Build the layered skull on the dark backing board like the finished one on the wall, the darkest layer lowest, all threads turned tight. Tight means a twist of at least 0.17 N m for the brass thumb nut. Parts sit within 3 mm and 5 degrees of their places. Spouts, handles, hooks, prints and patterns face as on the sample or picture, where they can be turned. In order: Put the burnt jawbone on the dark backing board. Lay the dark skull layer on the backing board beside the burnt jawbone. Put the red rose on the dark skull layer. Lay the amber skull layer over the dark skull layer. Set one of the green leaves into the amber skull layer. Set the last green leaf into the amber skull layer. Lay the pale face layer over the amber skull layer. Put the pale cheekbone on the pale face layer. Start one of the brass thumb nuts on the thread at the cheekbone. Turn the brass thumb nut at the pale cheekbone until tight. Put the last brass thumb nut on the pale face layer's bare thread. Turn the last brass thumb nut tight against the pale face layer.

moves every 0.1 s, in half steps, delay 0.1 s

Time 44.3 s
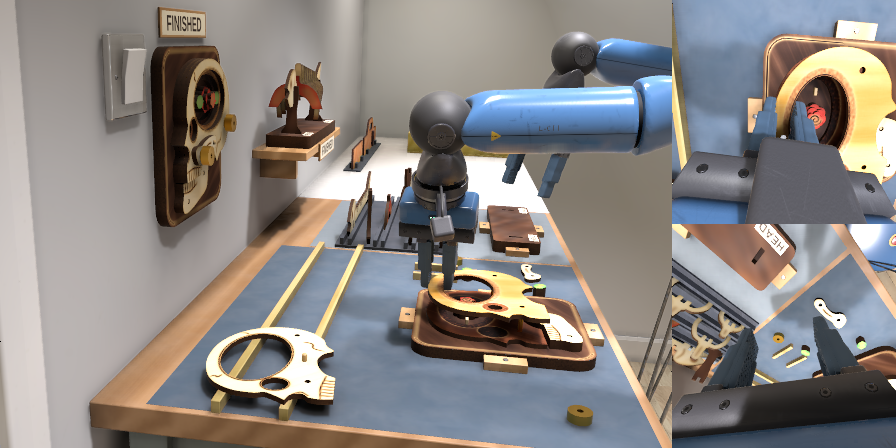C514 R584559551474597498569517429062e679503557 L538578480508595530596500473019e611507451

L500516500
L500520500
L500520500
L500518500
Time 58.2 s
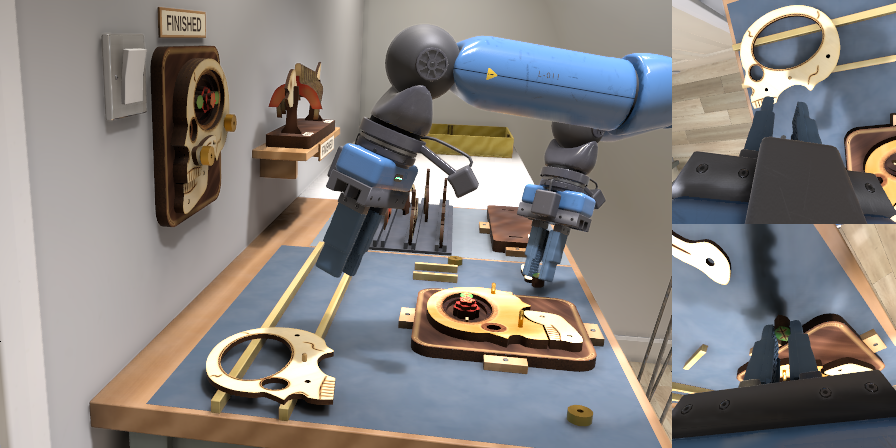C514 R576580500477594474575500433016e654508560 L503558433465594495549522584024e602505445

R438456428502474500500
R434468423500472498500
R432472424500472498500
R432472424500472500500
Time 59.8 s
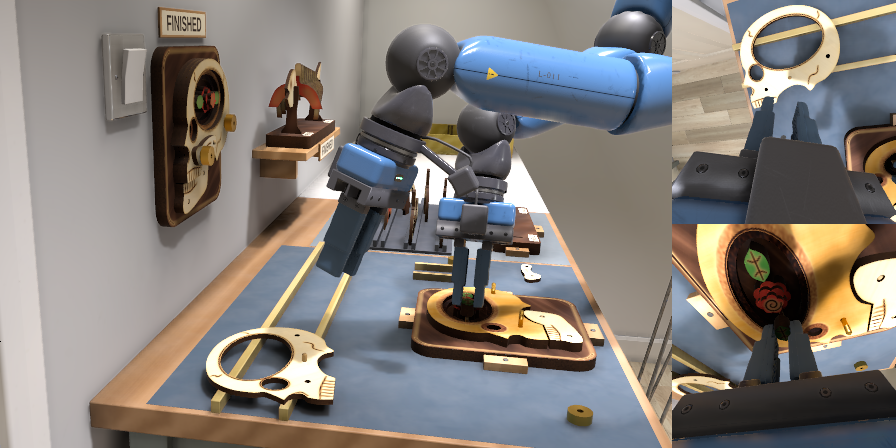C514 R545580465491594467596500473016e611497529 L503558432465594496549522584024e602505445

R502508501
R500510502
R500512500
R500512500
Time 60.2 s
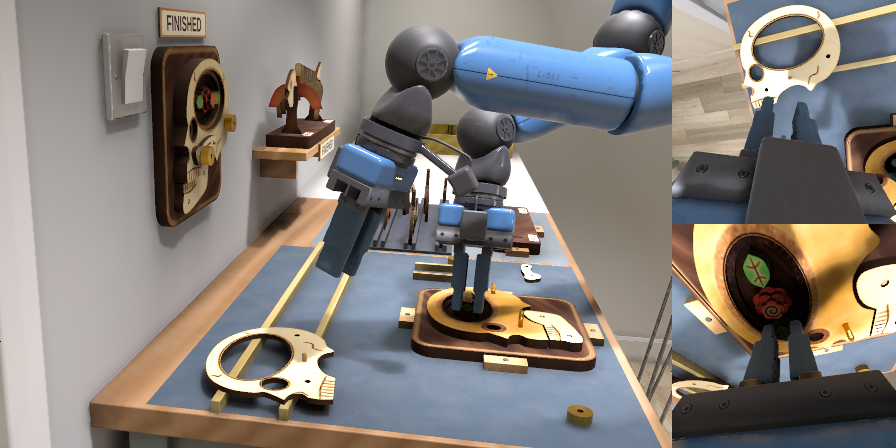C514 R546582465491594467596500473016e611497529 L503558432465594496549522584024e602505445

R500506500
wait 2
R500500500500500500510
R500500500500500500508
hold
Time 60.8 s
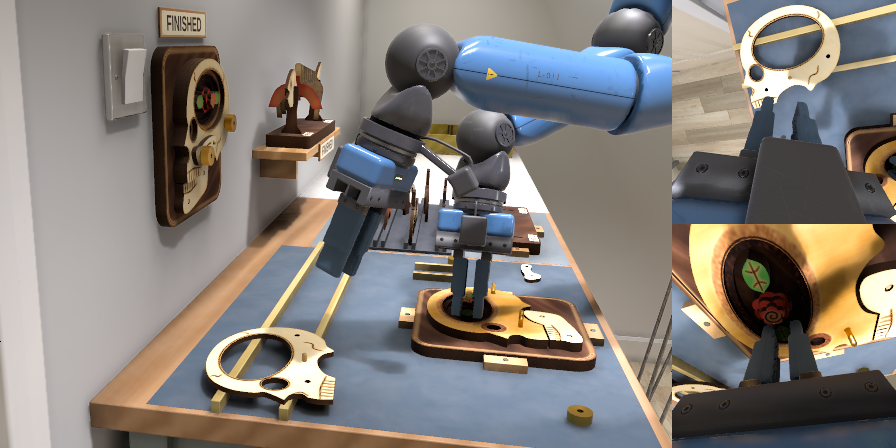C514 R546583465491594467596500473016e610496528 L503558432465594496549522584024e602505445

hold
hold
hold
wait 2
R501482514500498502500 L490500492504490499520
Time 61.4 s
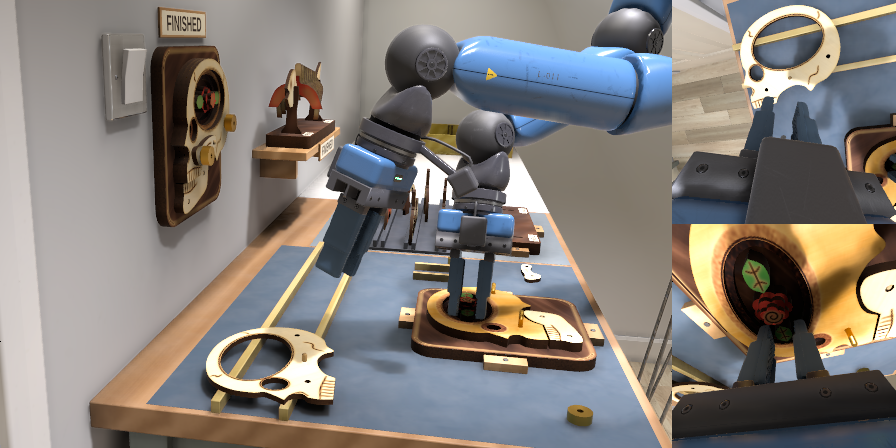C514 R546583465491594467596500473024e610496528 L503558432465594496549522584024e602505445

R503464530503494503500 L477502483508480500500
R503454557508486508500 L470502478510474500500
R502448580511476512500 L469504474512470499500
R502448594513472513500 L467504475512470499500
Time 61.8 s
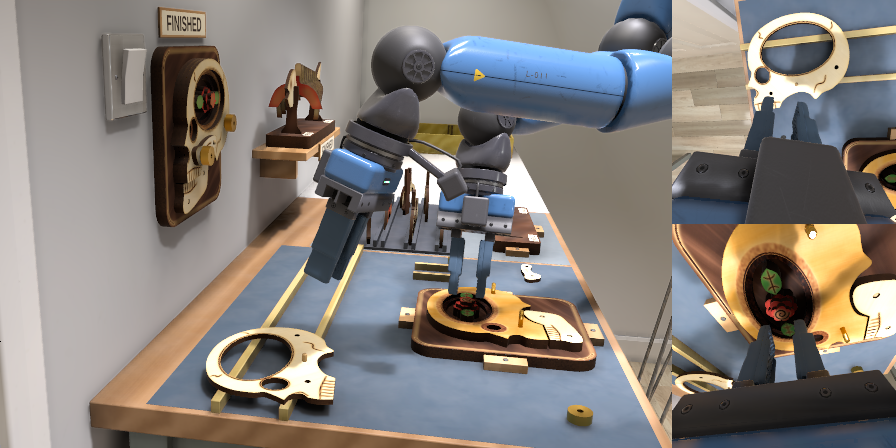C514 R546577472489595470597504478024e616501534 L498559429466594496538517591029e597503444

R501450598514470515500 L467504475510470500500
R501452598516470515500 L467504473510470500500
R501452598515470513500 L467504473512470499500
R499452599517468512500 L465506473512470499500
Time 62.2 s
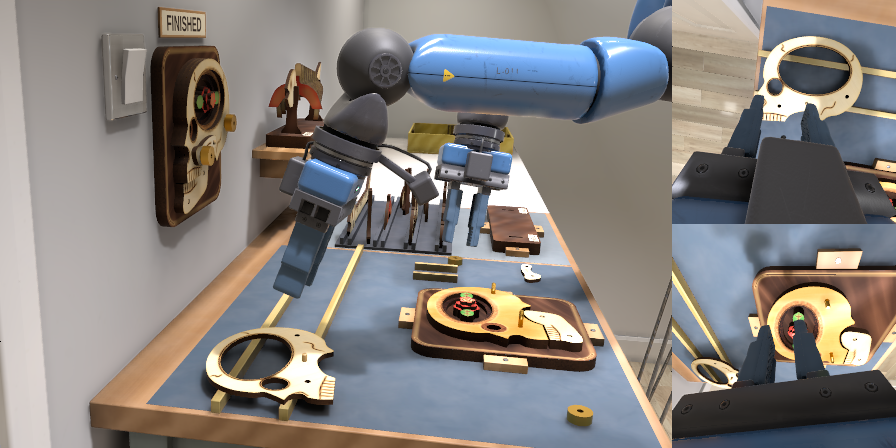C514 R546564496484596477598517504024e628506546 L490560423468595497512508599044e586497440

R499452601517468512500 L465510475510470500500
R499452601517468512500 L473512482506478501500
R501452600519470512500 L481512490504488499500
R501452598519470510500 L491506496502494500500
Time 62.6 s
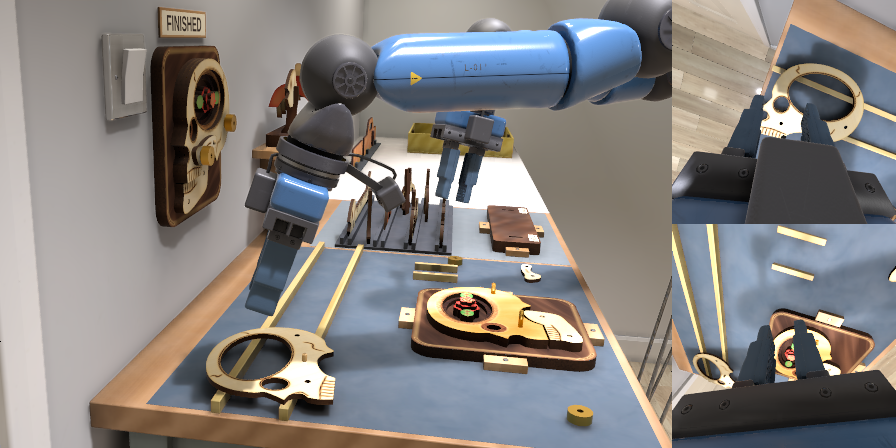C514 R546554515480597484594523527024e633507550 L484563418469595497494501600044e579493437

R501452600519468510500
R499452601521468509500 L502500500
R499452599520470508500
R499450599520470508500
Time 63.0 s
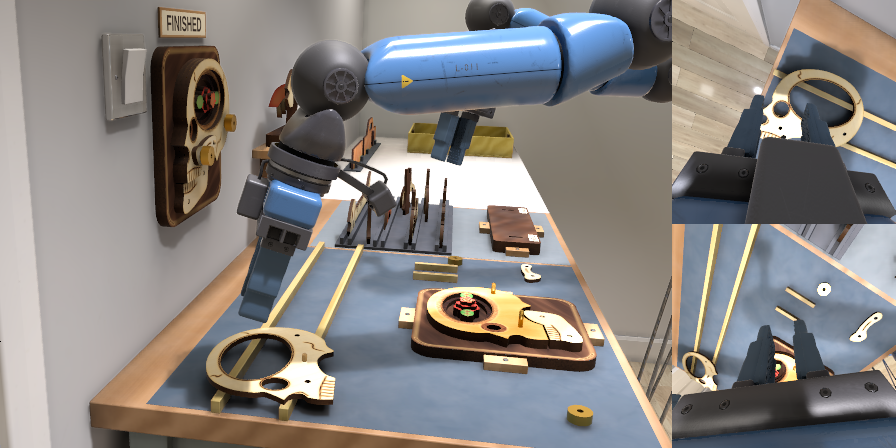C514 R546544537475597492582525551024e637508553 L482564418469595497491500600044e577491437

R499452599520468508500
R499458593520470506500
R497466583517476504500
R496482561513482503500
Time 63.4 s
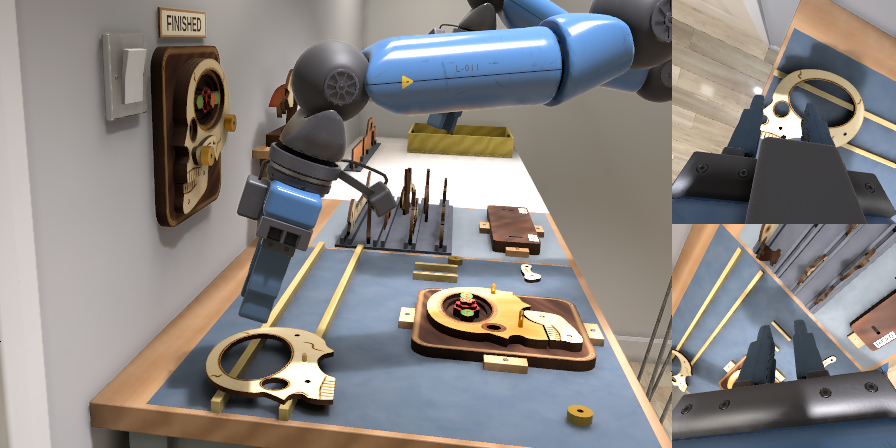C514 R546533558471596500567520572024e637508555 L482564418469595497492500600044e577491437

R494498536509488502500
R496502517
R499500504502500501500
hold
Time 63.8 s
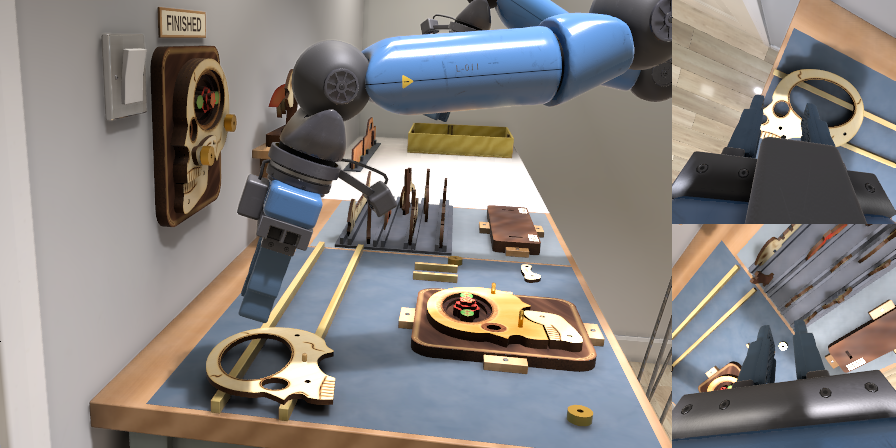C514 R545531568470595503559516579024e635508556 L482564418469595497492500600044e577491437

hold
L500500500
R500510500e498510500 L500510500e500510500
R500526500e498526500 L500526500e500526500
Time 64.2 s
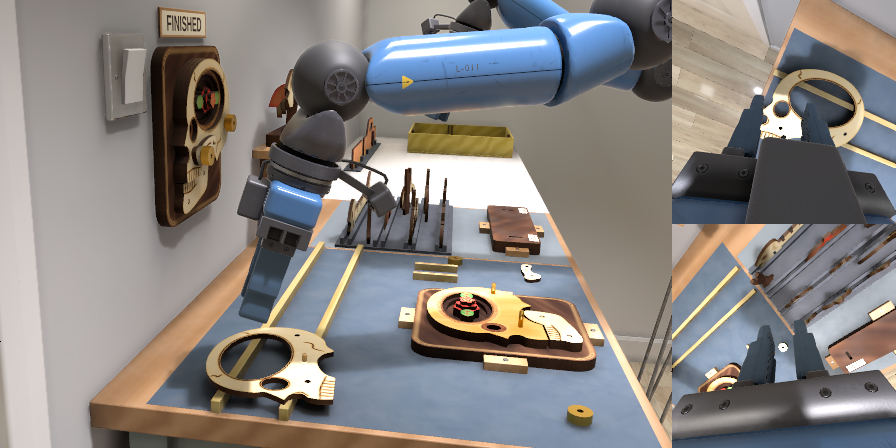C514 R545531568469595504559516579024e636508556 L482564418469595497492500600044e577491437

R500540500e500538500 L500540500e500538500
R500546500e502542500 L500544500e500540500
R500542500e500540500 L500542500e500540500
R502530500e496540501 L500532500e502540500
